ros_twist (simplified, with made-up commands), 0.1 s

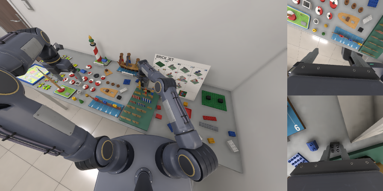R 647 47 23, 0 0 -100, -55 -83 -1, 31. L 415 455 307, 0 0 -100, 0 -100 0, 110. Base. Camera 45 6 715, 56 3 -83, 6 -100 0

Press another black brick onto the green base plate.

right_twist: {linear: {x: 0.000, y: 0.000, z: 0.000}, angular: {x: 0.00, y: 0.00, z: 0.00}}
right_gripper: {position: 0.000}
left_twist: {linear: {x: 0.000, y: 0.000, z: 0.000}, angular: {x: 0.00, y: 0.00, z: 0.00}}
left_gripper: {position: 0.110}
cmd_vel: {linear: {x: 0.000, y: 0.000}, angular: {z: 0.00}}
